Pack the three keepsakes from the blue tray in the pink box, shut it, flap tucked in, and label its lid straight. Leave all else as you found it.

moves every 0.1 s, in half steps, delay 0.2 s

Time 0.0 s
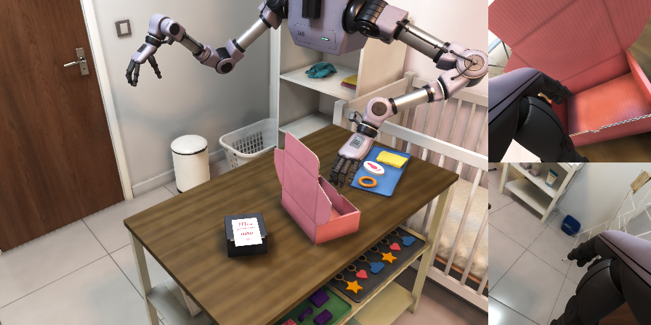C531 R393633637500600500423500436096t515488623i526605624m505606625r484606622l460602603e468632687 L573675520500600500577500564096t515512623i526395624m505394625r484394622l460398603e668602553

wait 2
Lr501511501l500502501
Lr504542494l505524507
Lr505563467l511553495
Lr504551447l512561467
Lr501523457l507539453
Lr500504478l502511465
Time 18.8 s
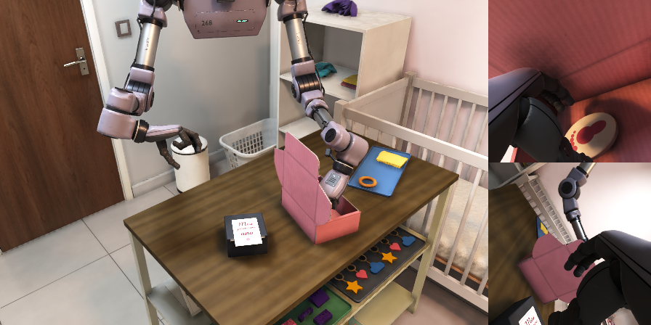C531 R450645500554582484574462555061t515509625i524585626m505584625r489540566l473538560e402625570 L553696504500600500574500568075t515499624i525409625m505409625r489460561l473462555e548630592

L537478543500532500500
L539488547502538501500r500500501
L542492547502538501500
L548494552502532501500
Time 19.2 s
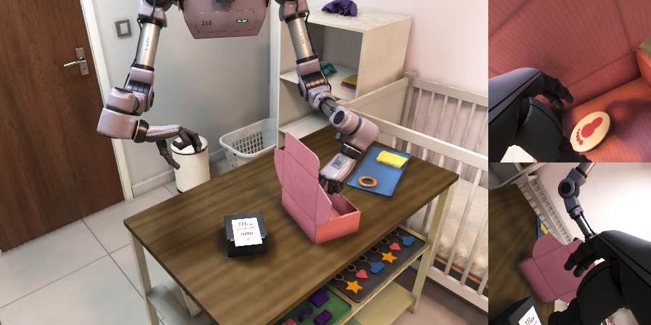C531 R450645500554582484574462555061t515509625i524585626m505584625r489540566l473538560e402625570 L559686511500600500584500554081t515501624i525406625m505406625r489460566l473462559e556629597

L556496561502528501500
L563498568500522500500
L571498571500518500500
L576500575502514501500
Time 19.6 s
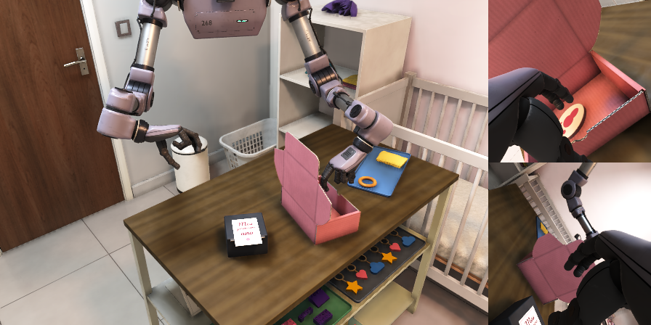C531 R450645500554582484574462555061t515509625i524585626m505584625r489540566l473538560e402625570 L569685523500600500595500530081t515501624i525406625m505406625r489460566l473462559e566627601

L578502575502514501500
L577502576500516500500
L576502575500516500500
L572504573502518501500
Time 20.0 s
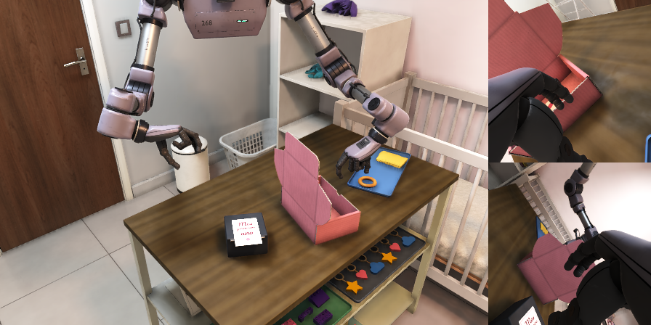C531 R450645500554582484574462555061t515509625i524585626m505584625r489540566l473538560e402625570 L586685539500600500598500518081t515501624i525406625m505406625r489460566l473462559e581621612

L568506566502520501500
L550504549500516500500
L531502531501510498500
L514502514
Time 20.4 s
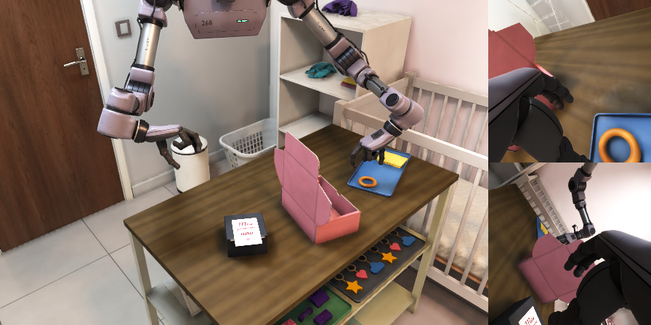C531 R450645500554582484574462555061t515509625i524585626m505584625r489540566l473538560e402625570 L602685555499600500600501504081t515501624i525406625m505406625r489460566l473462559e591613619

hold
L500500500500500500500
hold
L500502500t500499500
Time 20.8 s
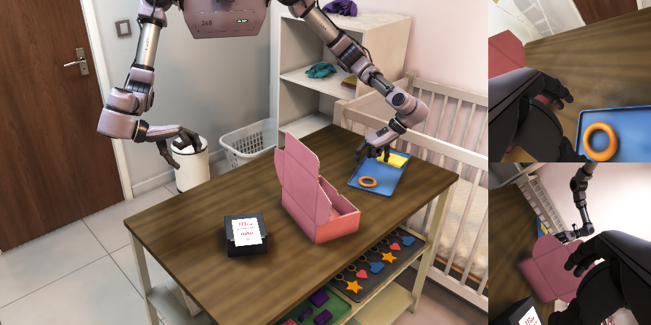C531 R450645500554582484574462555061t515509625i524585626m505584625r489540566l473538560e402625570 L606686559499600500600501500081t515501624i525406625m505406625r489460566l473462559e593612620

L500512500
L500524500
L497542500
L497558500
L497564500
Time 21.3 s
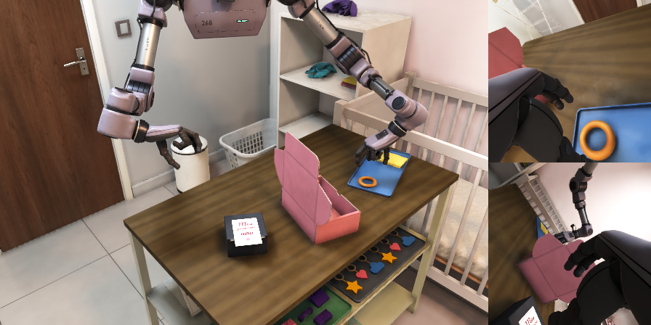C531 R450645500554582484574462555061t515509625i524585626m505584625r489540566l473538560e402625570 L606690559499600500600501500080t515500624i525406625m505406625r489460566l473462559e591613619

L500562500
L500550500
L500538500
L500526500
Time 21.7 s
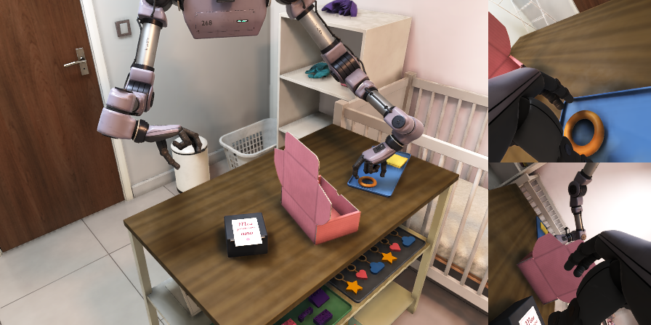C531 R450645500554583484574462555061t515509625i524585626m505584625r489540566l473538560e402625570 L606703559499600500600501500080t515500624i525406625m505406625r489460566l473462559e585617609

L500514500
L500506500
hold
hold
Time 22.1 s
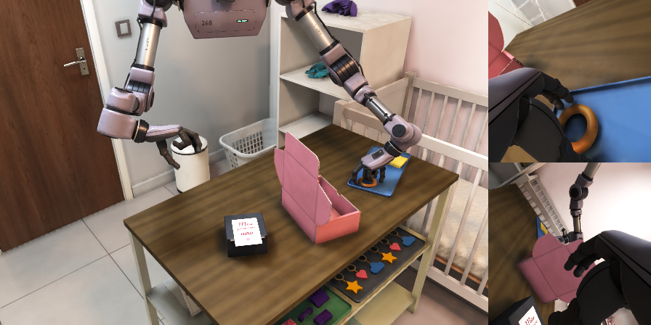C531 R450645500554582484574462555061t515509625i524585626m505584625r489540566l473538560e402625570 L605708559499600500600501500080t515500624i525406625m505406625r489460566l473462559e582618603

Lt500498500i500502500m500502500
Lt500495500i500505500m500505500
Lt500492500i499508500m500509500
Lt500490500i499510500m500510500
Lt500489500i499511500m500511500
Lt500497500i500501500m500501500
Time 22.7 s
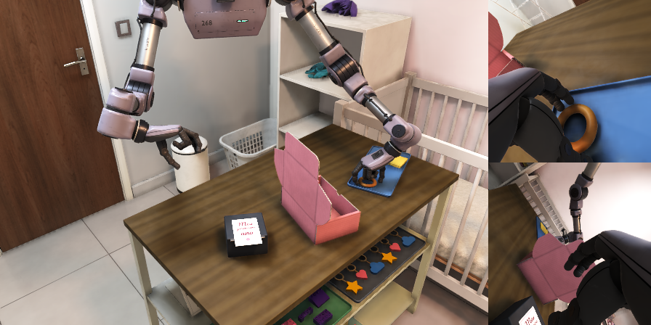C531 R450645500554582484574462555061t515509625i524585626m505584625r489540566l473538560e402625570 L605708559500600500600500500070t515496624i524410625m505411625r489460566l473462559e582618603

Lt501491500i500502500m500502499r500500498l500500498
Lt501485499i500504500m500504499r500500497
Ll500500497
L500492500t501485499i499508500m500508499r500500497
L498482499i499509500m500509499r500500497l500500498
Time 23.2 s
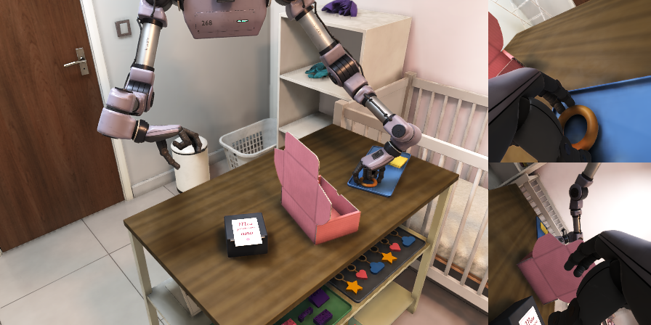C531 R450645500554582484574462555061t515509625i524585626m505584625r489540566l473538560e402625570 L606708559500600500600500500061t515491624i524415625m505415625r489460564l473462558e582618603

L493466496l500500498
L479454488500498500500r500500497l500500498
L457448477500496500500
L436450468500494500500r500499497l500499498
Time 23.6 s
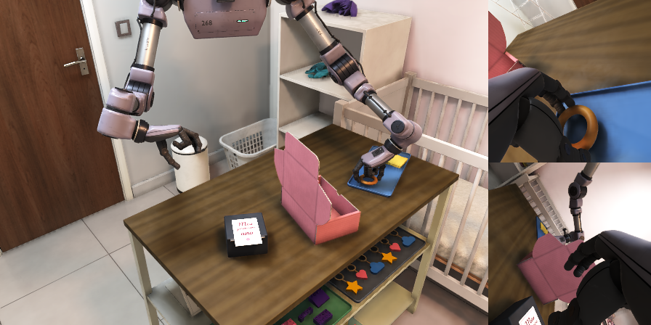C531 R450645500554582484574462555061t515509625i524585626m505584625r489540566l473538560e402625570 L605704559500600500600500500060t515490624i524416626m505415625r489460561l473462555e583618608

L422452462499492502500
L422454459499492502500
L425456459499488502500r500499498l500499498
L434464464500484500500
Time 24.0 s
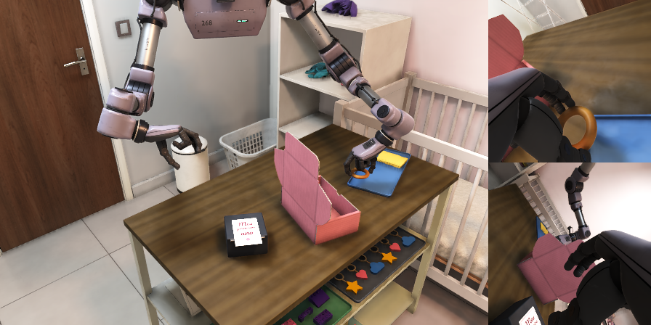C531 R450645500554582484574462555061t515509625i524585626m505584625r489540566l473538560e402625570 L592693552501600500600499504060t515491624i524416626m505415625r488459558l473461553e583620618

L449474471502478501500
L459482471499472502500
L453486466499468502500
L439490460500470500500
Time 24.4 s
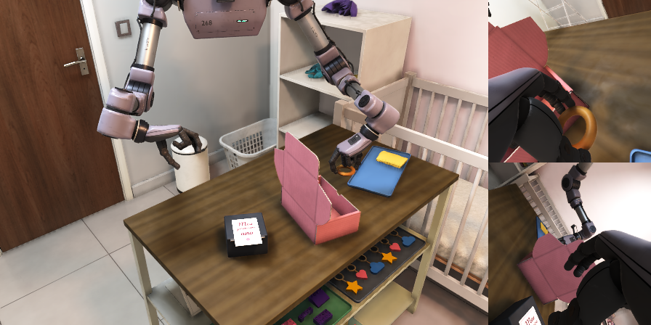C531 R450645500554583484574462555061t515509625i524585626m505584625r489540566l473538560e402625570 L578685545501600501599499516060t515491624i524416626m505415625r488458556l472461551e579623620

L425494449500472500500
L416494444499474502500
L417500447498476499500
L424510451498478499500
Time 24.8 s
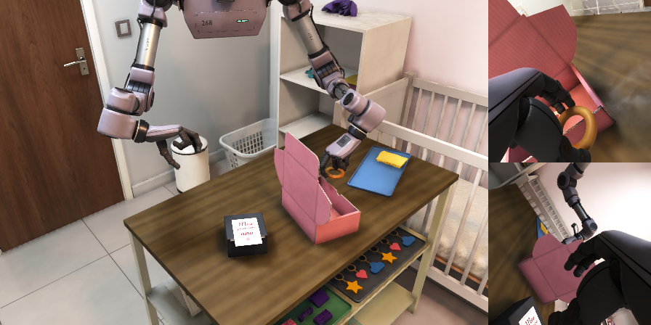C531 R450645500554582484574462555061t515509625i524585626m505584625r489540566l473538560e402625570 L565683536500600501592499538060t515491624i524416626m505415625r488458556l472461551e569628619

L441534462500484500500
L464560478500490500500
L482580490
L494590498
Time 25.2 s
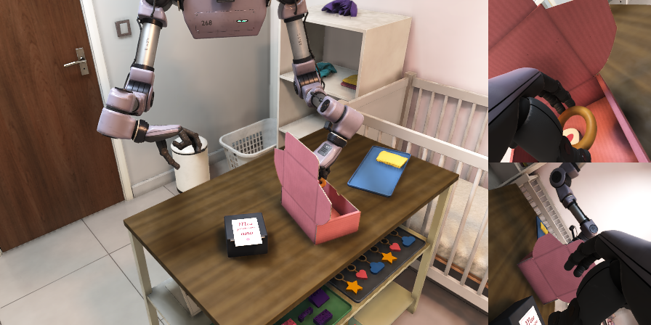C531 R450645500554583484574462555061t515509625i524585626m505584625r489540566l473538560e402625570 L549686525500600501585500553060t515491624i524416626m505415625r488458556l472461551e551634612

L500578500
L503556500
L502534501
L500518500
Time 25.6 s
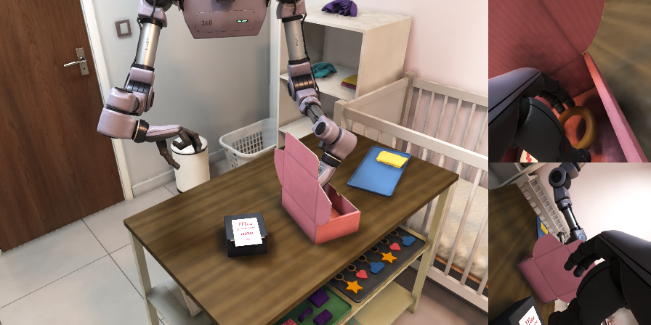C531 R450645500554583484574462555061t515509625i524585626m505584625r489540566l473538560e402625570 L546704524500600501584500554060t515491624i524416626m505415625r488458556l472461551e546634608

hold
hold
hold
L500502500t500489499i500505499m500506499r500499500l500499500
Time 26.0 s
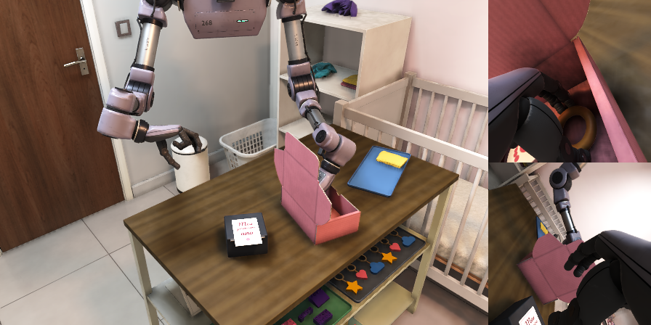C531 R450645500554582484574462555061t515509625i524585626m505584625r489540566l473538560e402625570 L547708524500600500584500554060t515491624i524416626m505415625r488458556l472461551e545634606

Lt500496500i500502500m500502500
Lt500501500i500499500m500499500r500501500l500501500
Lr500501500l500501500
Li500499500m500499500
L500498500t500501500i500499500m500499500
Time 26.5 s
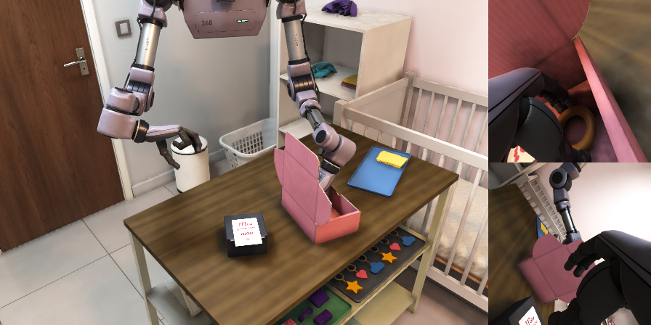C531 R450645500554582484574462555061t515509625i524585626m505584625r489540566l473538560e402625570 L547709524500600500584500554063t515493624i524415626m505414625r488458556l472461551e545634606

L500484500t500503500i500497500m500497500
L500466500t500505500i500495500m500495500r500501503l500501502
L502440501t500504500i500496500m500497500r500501505l500501504
L502418504t500502500i500498500r500500507l500501506
L512420520501498498500r500501506l500500506
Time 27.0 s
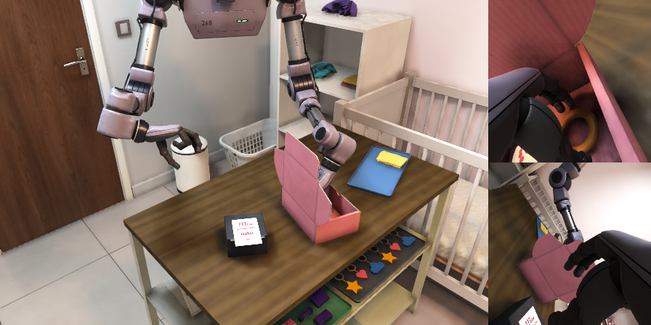C531 R450645500554582484574462555061t515509625i524585626m505584625r489540566l473538560e402625570 L547705524500600500584500554068t515495624i524412626m505411625r488459556l473461551e546634608

L526432537501496498500r500501505l500501504
L541452560504492498500l500500503
L551468576504490498500r500500502
L551480576505488497500l500500501
